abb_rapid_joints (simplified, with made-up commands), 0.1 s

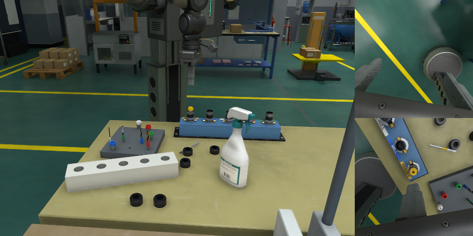R joints 106 42 -115 129 -72 0 -40, 417 -276 217, 0 0 -100, 57 -82 0, 0. L joints -6 133 7 114 -69 37 126, 376 510 441, 0 0 -100, 0 -100 0, 110. Torso joints 753. Base. Camera 1182 -933 503, -73 56 -39, 61 79 0
T_ROB_R: MoveAbsJ [106.0,42.0,-115.0,128.9,-71.7,0.5,-40.4], v10, fine, tool0;
T_ROB_R: g_MoveTo 0.0;
T_ROB_L: MoveAbsJ [-6.1,132.5,6.6,113.6,-68.8,37.5,125.7], v10, fine, tool0;
T_ROB_L: g_MoveTo 110.0;
Set_torso [752.8];
Set_base [0.0,0.0,0.0];

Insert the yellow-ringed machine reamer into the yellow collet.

T_ROB_R: MoveAbsJ [105.8,41.9,-115.0,128.7,-71.7,0.4,-39.5], v10, fine, tool0;
T_ROB_R: g_MoveTo 0.2;
Set_base [-0.3,0.0,0.0];
